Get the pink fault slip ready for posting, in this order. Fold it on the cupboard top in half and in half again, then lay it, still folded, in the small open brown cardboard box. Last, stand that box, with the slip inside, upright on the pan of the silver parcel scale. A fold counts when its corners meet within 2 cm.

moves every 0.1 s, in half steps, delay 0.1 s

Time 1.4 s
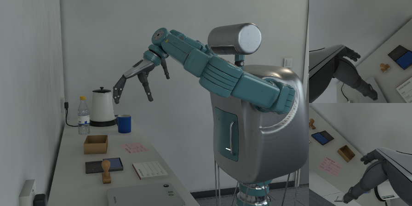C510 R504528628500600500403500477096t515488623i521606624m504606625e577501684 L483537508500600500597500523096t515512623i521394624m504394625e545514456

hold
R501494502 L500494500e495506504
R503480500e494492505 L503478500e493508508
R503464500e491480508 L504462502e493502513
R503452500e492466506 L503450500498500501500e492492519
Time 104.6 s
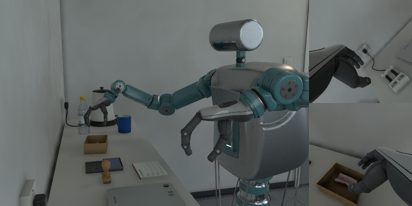C510 R431582608504588453400500491060t515509625i521584626m504584626e518568651 L525553412466594498594534505040t515481625i521426625m504426625e633523431

Re487526506 L500534500e498524504
R500500500e488524504 L500530500e498522504
R500502500e490520503 L502526499e500518503
Re493514501 L503520500e500514503
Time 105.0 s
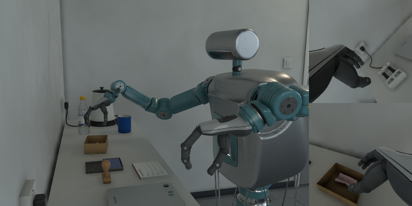C510 R431582608504588453400500491060t515509625i521584626m504584626e515573652 L525561412466594498594534505040t515481625i521426625m504426625e633529432

R500502500 L503514500e500508503
Le498504501
R500502500
hold
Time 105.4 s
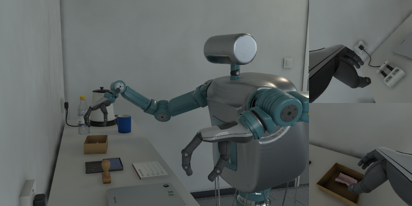C510 R431583608504588453400500491060t515509625i521584626m504584626e514576652 L526564412466594498594534505040t515481625i521426625m504426625e633531432

hold
hold
Ri500501500
Rt500495500i500507499m500503500
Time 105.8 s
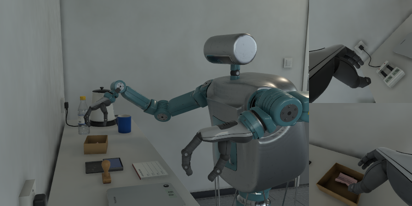C510 R431582608504588453400500491060t515509625i521584626m504584626e514576652 L526564412466594498594534505040t515481625i521426625m504426625e633531432

Rt499481499i500522495m500514498
Rt500466491i500535488m500529493
Rt500463484i499534485m500537486
Rt501472483m500532485
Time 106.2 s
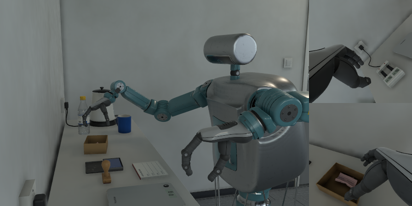C510 R431583608504588453400500491096t515485622i522611619m504604622e514576652 L526564412466594498594534505040t515481625i521426625m504426625e633531432

Rt500486489i500514491
Rt500495495m500509494
Rt500498497
R500502500t500502502i500497502m500498502
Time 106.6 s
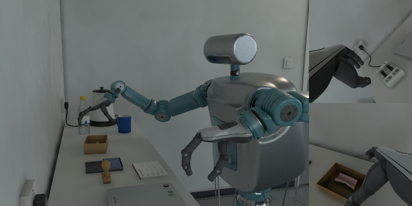C510 R431583608504588453400500491096t515464607i521630607m504630608e514576652 L526564412466594498594534505040t515481625i521426625m504426625e633531432

R501512494t500502501i500498501m501499500
R500524487t500504503i500497502m501499501
R500530484t500503503i500497503m500497503
R500530484t500506505i500494505m500494506
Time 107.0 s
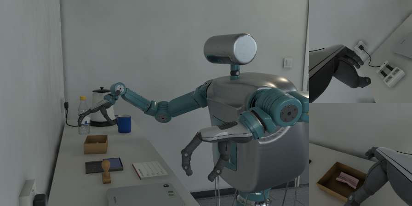C510 R431587606504588453400500491096t515467610i521626610m504628610e514578652 L526564412466594498594534505040t515481625i521426625m504426625e633531432

R500530484500502500500t500507506m500495505
R500530484t500502501i500499501m500499500
R502534483t500497498i500500501m500498501
R501540479t500502501i500496503m500495504
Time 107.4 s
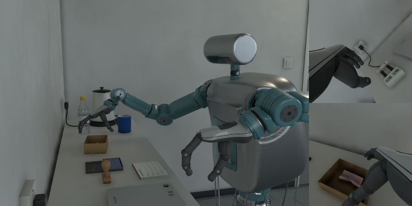C510 R431593603504588453400500492096t515472614i521623613m504624614e515581651 L526564412466594498594534505040t515481625i521426625m504426625e633531432

R503544475t500507505i500495504m500495504
R503544475t500509506i500494504m500495504
R502530486t500505503i500495503m500495503
R501512494t500499499i500496503m500495503
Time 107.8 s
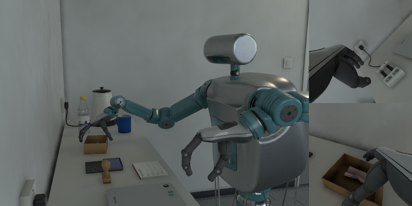C510 R432602598504588453400500492096t515478618i521617618m504617619e517586648 L526564412466594498594534505040t515481625i521426625m504426625e633531432

Rt500498499i500497502m500497502
Rt500502501i500496502m500496502
Rt500509506i500491505m500492505
Rt500511506i500489506m500488505
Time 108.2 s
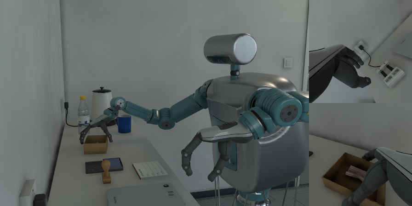C510 R432602598504588453400500492096t515480619i521612621m504612622e517586648 L526564412466594498594534505040t515481625i521426625m504426625e633531432

Rt500509504i500488504m500488503
Rt500504502i500498501m500501500
Rt500508502i500498500m500503499
Rt500511503i500499500
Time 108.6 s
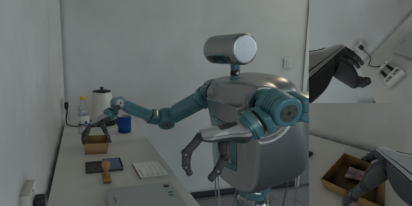C510 R432602598504588453400500492096t515483621i521606624m504605625e517586648 L526564412466594498594534505040t515481625i521426625m504426625e633531432

Ri500497501
Rt499510504i500495502m500498501
Ri499492503m500497501
hold
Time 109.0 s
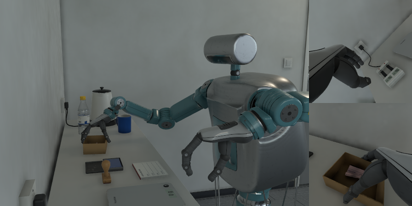C510 R432601598504588453400500492096t516488623i522608623m504606625e517585648 L526564412466594498594534505040t515481625i521426625m504426625e633531432

Ri499493502
hold
R500498500
R500466500
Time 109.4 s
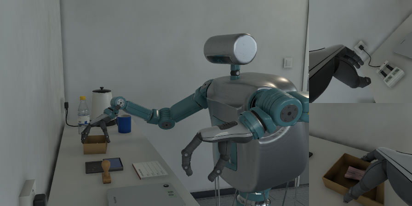C510 R431601598503588453400499492096t515488623i522607624m504604625e517586648 L526564412466594498594534505040t515481625i521426625m504426625e633531432

R502430499
R502408496
R507410487t500505501i500499500m500495500
R517422463502498499500t500505501m500494501
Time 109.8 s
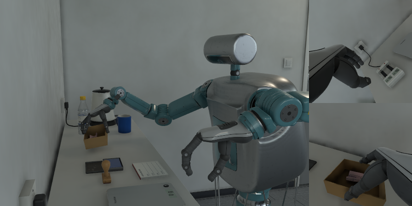C510 R432584597504588453400500492094t515492624i521597627m504606625e512578648 L526564412466594498594534505040t515481625i521426625m504426625e633531432

R525440439500496500500
R535464418500494500500m500493501
R542486405500492500500t499505501i500504499
R544498401500492500500t499504501i500504499m501495500
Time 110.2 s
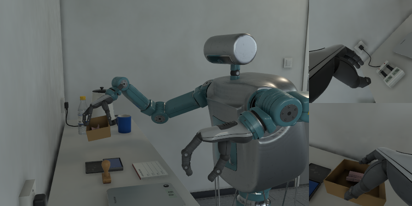C510 R438576583505588454401500489092t515492624i521594627m504604625e509576643 L526564412466594498594534505040t515481625i521426625m504426625e633531432

R544500401500494500500
R542500399499494498500
R544500398499494498500
R544500401500492500500
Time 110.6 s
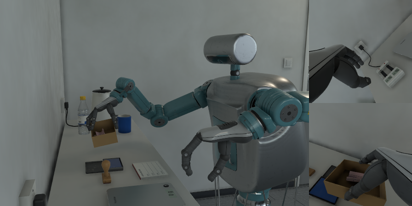C510 R449576559508588454401500484093t515492624i521595627m504605625e506579629 L526564412466594498594534505040t515481625i521426625m504426625e633531432

R544500401500492500500
R544500401500494500500i500502499m500494501
R544500401498494501500
R544500401498494501500e496488441
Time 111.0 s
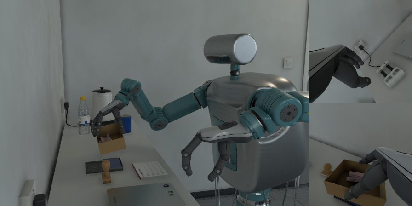C510 R457576540510588454402500479093t515492624i521594627m504604625e505579619 L526564412466594498594534505040t515481625i521426625m504426625e633531432

R544502401500494500500e490474449
R544500401500494500500e493474444
R544502401499492498500e502482432
R542500399497492500500
